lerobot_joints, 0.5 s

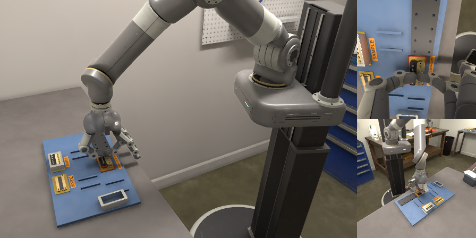R joints -33 50 -32 99 27 47 130, 624 92 916, 3 1 -100, -95 -30 -3, 0, tips 0 -12 154, 30 107 170, 0 10 158, -30 102 172. Torso joints 856. Base. Camera 514 966 1566, -13 -85 -51, -99 12 4
{"j1.pos": -33.3, "j2.pos": 50.0, "j3.pos": -32.1, "j4.pos": 99.4, "j5.pos": 27.0, "j6.pos": 47.0, "j7.pos": 130.3, "grip.pos": 0, "thumb_x.pos": 0.0, "thumb_y.pos": -11.9, "thumb_z.pos": 154.1, "index_x.pos": 30.3, "index_y.pos": 106.6, "index_z.pos": 170.3, "middle_x.pos": 0.0, "middle_y.pos": 9.8, "middle_z.pos": 158.3, "ring_x.pos": -30.3, "ring_y.pos": 102.1, "ring_z.pos": 172.4, "t1.pos": 855.6, "forward.pos": 0.0, "left.pos": 0.0, "turn_left.pos": 0.0}

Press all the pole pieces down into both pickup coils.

{"j1.pos": -33.4, "j2.pos": 50.2, "j3.pos": -32.1, "j4.pos": 99.5, "j5.pos": 27.1, "j6.pos": 47.0, "j7.pos": 130.2, "grip.pos": 0, "thumb_x.pos": 0.0, "thumb_y.pos": -10.0, "thumb_z.pos": 154.9, "index_x.pos": 30.3, "index_y.pos": 96.6, "index_z.pos": 175.6, "middle_x.pos": 0.0, "middle_y.pos": 4.6, "middle_z.pos": 156.0, "ring_x.pos": -30.3, "ring_y.pos": 96.5, "ring_z.pos": 175.3, "t1.pos": 854.7, "forward.pos": 0.0, "left.pos": 0.0, "turn_left.pos": 0.0}
